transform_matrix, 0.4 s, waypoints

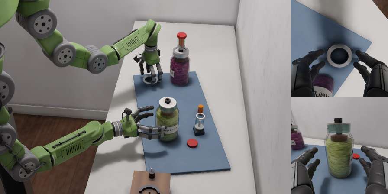R 513 173 104, 89 46 -6, 46 -89 0, 110, tips 18 -63 147, 18 63 147, -18 63 147, -18 -63 147. L 447 557 48, -1 0 -100, -61 79 0, 79, tips 18 48 147, 18 -48 147, -18 -48 147, -18 48 147. Base. Camera 615 -1009 1143, -10 78 -61, 99 12 0
right matrix: 0.053 0.461 0.886 0.513 0.028 -0.887 0.461 0.173 0.998 0.001 -0.060 0.104; gripper: 0.110; thumb: 0.018 -0.063 0.147; index: 0.018 0.063 0.147; middle: -0.018 0.063 0.147; ring: -0.018 -0.063 0.147
left matrix: -0.792 -0.611 -0.006 0.447 -0.611 0.792 -0.003 0.557 0.007 0.002 -1.000 0.048; gripper: 0.079; thumb: 0.018 0.048 0.147; index: 0.018 -0.048 0.147; middle: -0.018 -0.048 0.147; ring: -0.018 0.048 0.147
base: 0.000 0.000 0.000

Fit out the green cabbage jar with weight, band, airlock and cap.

right matrix: 0.057 0.461 0.885 0.551 0.030 -0.887 0.460 0.191 0.998 0.001 -0.064 0.097; gripper: 0.111
left matrix: -0.791 -0.611 -0.003 0.448 -0.611 0.791 0.000 0.557 0.002 0.001 -1.000 0.028; gripper: 0.080
